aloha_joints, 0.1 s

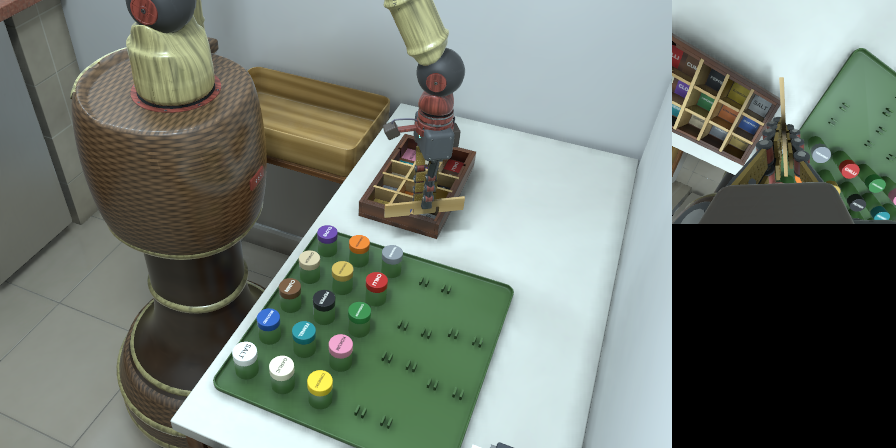R joints -2 22 37 92 -1 29 -27, 570 15 859, 0 -1 -100, 50 -87 1, 5. Torso joints 262. Camera 763 -1010 1702, -26 70 -66, 94 35 0
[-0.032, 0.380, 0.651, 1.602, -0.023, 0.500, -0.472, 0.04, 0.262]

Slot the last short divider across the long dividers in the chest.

[-0.125, 0.369, 0.658, 1.615, 0.013, 0.488, -0.279, 0.00, 0.262]
